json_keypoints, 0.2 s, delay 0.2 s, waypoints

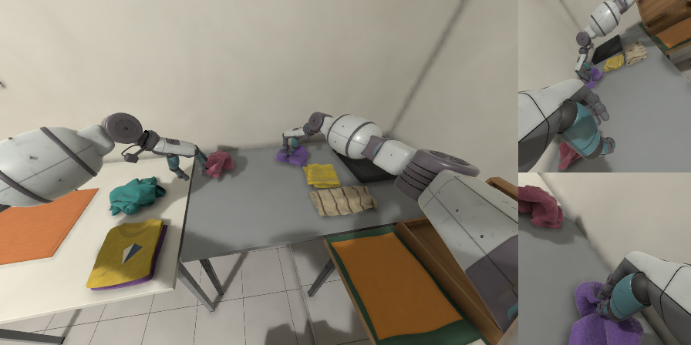R 972 -314 855, 7 6 -100, 82 57 9, 0, tips 21 45 155, 30 64 155, 6 63 154. L 729 147 976, 3 -8 -100, -33 94 -9, 36, tips 21 -30 153, 30 -86 155, 6 -86 155. Base. Head -10 42. Camera 213 -15 1415, 73 -13 -67, -17 -98 0
{"right": {"points": [963.4, -321.1, 974.5, 963.7, -320.1, 854.1, 980.1, -308.8, 855.9], "thumb": [21.0, 44.7, 154.5], "index": [30.4, 64.4, 155.4], "middle": [5.9, 62.8, 154.2]}, "left": {"points": [725.2, 156.6, 1095.4, 720.1, 172.6, 973.4, 738.6, 120.5, 978.5], "thumb": [21.2, -30.0, 153.1], "index": [30.1, -86.0, 154.7], "middle": [6.0, -85.9, 154.5]}, "base": [0.0, 0.0, 0.000], "head": [-0.175, 0.734]}

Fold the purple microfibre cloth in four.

{"right": {"points": [963.2, -311.7, 1022.6, 963.7, -310.8, 902.2, 980.0, -299.4, 904.0], "thumb": [26.3, 85.7, 136.0], "index": [28.2, 38.3, 143.0], "middle": [6.8, 52.0, 148.4]}, "left": {"points": [725.3, 156.6, 1095.2, 720.3, 172.5, 973.2, 738.7, 120.4, 978.2], "thumb": [21.2, -29.2, 153.2], "index": [30.0, -86.2, 154.9], "middle": [6.0, -86.4, 154.7]}, "base": [-0.1, 0.0, 0.000], "head": [-0.176, 0.735]}
